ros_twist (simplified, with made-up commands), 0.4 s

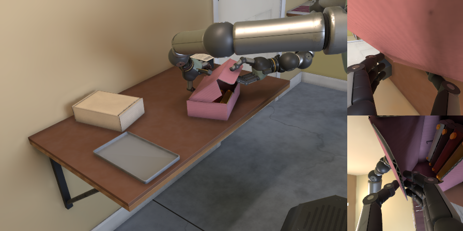R 514 -8 144, 71 71 -5, -7 0 -100, 6, tips 0 -21 144, 23 4 146, 0 3 145, -23 4 144. L 671 -11 93, 3 -71 -70, 12 70 -70, 89, tips 0 55 145, 23 -53 147, 0 -53 147, -23 -53 147. Base. Camera 16 1176 695, 49 -72 -49, -85 -52 -8

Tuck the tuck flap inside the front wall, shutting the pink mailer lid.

right_twist: {linear: {x: -0.027, y: -0.002, z: -0.063}, angular: {x: -0.15, y: 0.66, z: -0.10}}
right_gripper: {position: 0.044}
right_thumb: {thumb_x: 0.000, thumb_y: -0.049, thumb_z: 0.002}
right_index: {index_x: 0.000, index_y: 0.048, index_z: 0.000}
right_middle: {middle_x: 0.000, middle_y: 0.051, middle_z: 0.003}
right_ring: {ring_x: 0.000, ring_y: 0.066, ring_z: 0.006}
left_twist: {linear: {x: -0.011, y: -0.003, z: -0.007}, angular: {x: 0.17, y: -0.15, z: -0.14}}
left_gripper: {position: 0.090}
left_thumb: {thumb_x: 0.000, thumb_y: 0.000, thumb_z: 0.000}
left_index: {index_x: 0.000, index_y: 0.000, index_z: 0.000}
left_middle: {middle_x: 0.000, middle_y: 0.000, middle_z: 0.000}
left_ring: {ring_x: 0.000, ring_y: 0.000, ring_z: 0.000}
cmd_vel: {linear: {x: 0.000, y: 0.000}, angular: {z: 0.000}}
